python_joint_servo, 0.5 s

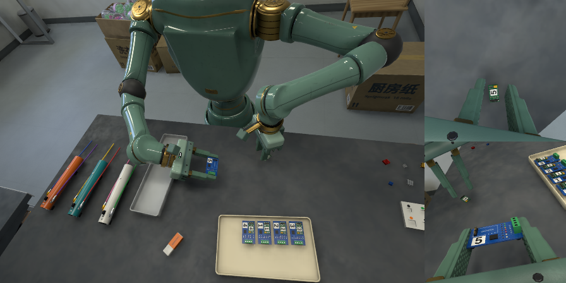R joints 76 -4 -59 52 -97 79 -90, 546 172 68, -24 85 -47, 97 26 -2, 59. L joints 105 71 -98 123 -120 91 -28, 444 296 49, 10 -11 -99, -80 -60 -1, 28. Torso joints 249. Camera 820 384 664, -49 -34 -80, -36 92 -17
right.servo_j([1.320, -0.064, -1.037, 0.901, -1.685, 1.377, -1.575])
right.gripper.move(0.059)
left.servo_j([1.826, 1.239, -1.705, 2.145, -2.090, 1.595, -0.488])
left.gripper.move(0.028)
torso.move(0.249)

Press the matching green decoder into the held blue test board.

right.servo_j([1.320, -0.064, -1.037, 0.902, -1.685, 1.376, -1.574])
right.gripper.move(0.049)
left.servo_j([1.772, 1.303, -1.697, 2.197, -2.168, 1.616, -0.147])
